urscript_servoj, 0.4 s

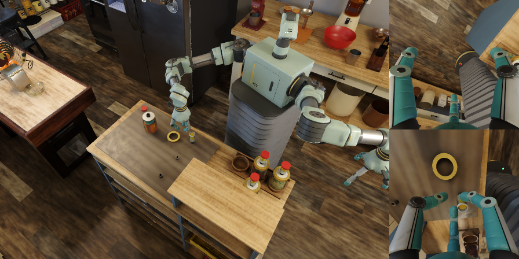R joints 73 37 -69 104 126 -130 -45, 490 -179 130, 0 0 -100, -91 41 0, 28, tips 0 -22 147, 19 11 147, -19 10 146. L joints 116 20 77 114 -82 -101 60, 163 586 281, 0 0 -100, 96 -27 0, 142, tips 0 82 147, 71 -41 147, -71 -41 147. Torso joints 383. Base. Camera 990 540 1221, -39 -48 -79, -76 64 -1
servoj([1.2827, 0.6385, -1.2076, 1.8215, 2.2060, -2.2643, -0.7790]) # right
rq_move(206) # right
set_thumb([0.000, -0.022, 0.147]) # right
set_index([0.019, 0.011, 0.147]) # right
set_middle([-0.019, 0.010, 0.146]) # right
servoj([2.0169, 0.3560, 1.3384, 1.9824, -1.4279, -1.7693, 1.0526]) # left
rq_move(0) # left
set_thumb([0.000, 0.082, 0.147]) # left
set_index([0.071, -0.041, 0.147]) # left
set_middle([-0.071, -0.041, 0.147]) # left
set_torso([0.383])
set_base([0.000, 0.000, 0.0000])

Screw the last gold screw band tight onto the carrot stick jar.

servoj([1.1701, 0.6744, -1.1424, 1.6808, 2.0459, -2.1991, -0.8059]) # right
rq_move(205) # right
set_index([0.018, 0.011, 0.147]) # right
set_middle([-0.018, 0.010, 0.146]) # right
servoj([2.0154, 0.3567, 1.3398, 1.9830, -1.4267, -1.7682, 1.0512]) # left
set_base([0.000, 0.000, -0.0005])
